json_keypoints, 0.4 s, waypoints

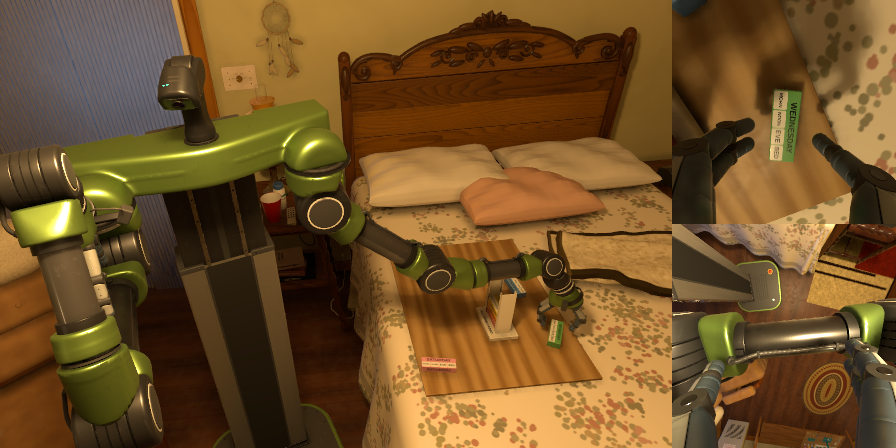R 259 -219 1409, 0 0 -100, 100 0 0, 126, tips 0 -75 146, 12 74 147, -12 74 147. L 233 885 804, -7 6 -100, 75 66 -1, 62, tips 0 40 146, 12 -40 147, -12 -40 147. Base. Camera 951 -52 1881, -79 28 -55, 37 93 -7
{"right": {"points": [258.8, -219.3, 1529.4, 185.5, -219.4, 1409.5, 331.6, -219.4, 1409.2], "thumb": [0.0, -74.9, 145.6], "index": [11.5, 73.6, 146.7], "middle": [-11.5, 73.6, 146.7]}, "left": {"points": [241.4, 877.7, 923.8, 264.4, 912.5, 804.0, 202.5, 858.2, 804.7], "thumb": [0.0, 39.9, 145.7], "index": [11.5, -39.6, 146.6], "middle": [-11.5, -39.6, 146.6]}, "base": [0.0, 0.0, 0.000]}

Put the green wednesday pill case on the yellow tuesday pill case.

{"right": {"points": [258.9, -219.2, 1529.4, 185.5, -219.3, 1409.6, 331.6, -219.3, 1409.2], "thumb": [0.0, -74.8, 145.6]}, "left": {"points": [240.8, 877.0, 918.4, 262.8, 911.1, 798.8, 204.0, 859.5, 798.9], "thumb": [0.0, 36.1, 145.9], "index": [11.5, -34.9, 146.7], "middle": [-11.5, -34.8, 146.7]}}
